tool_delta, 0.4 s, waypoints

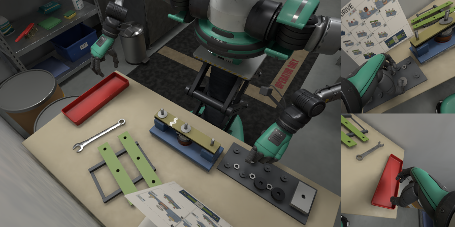R -272 588 671, 1 100 0, -75 0 -66, 54, tips 14 12 124, 24 82 125, 6 82 126, -10 40 66, -21 39 60. L 242 633 308, -13 99 11, 64 0 77, 22, tips 16 -21 106, 17 -72 108, 6 -44 72, -10 -40 63, -22 -40 57. Base. Camera 1542, -2 80 60, 100 3 0

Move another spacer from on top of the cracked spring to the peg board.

R500501500t500499500i500500501m500500500r500500500l501500500 L556464430503500474500t500500500i500500500m500500502r500500502l500501502 B500500500
